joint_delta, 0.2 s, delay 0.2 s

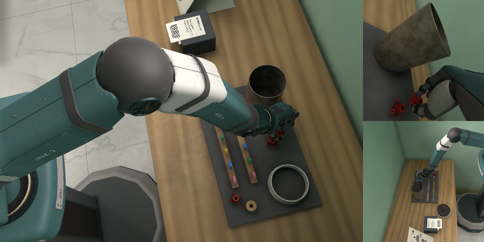R joints -6 62 94 -19 -34, 684 57 72, 21 -32 -92, 84 54 1, 15, tips 15 26 125, 22 53 125, 5 60 108. Torso joints 791. Base. Camera 418 -187 945, 1 36 -93, 97 -22 -8

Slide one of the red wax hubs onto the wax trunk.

R459373707403446485t501505499i499496498m500500499 B500500500
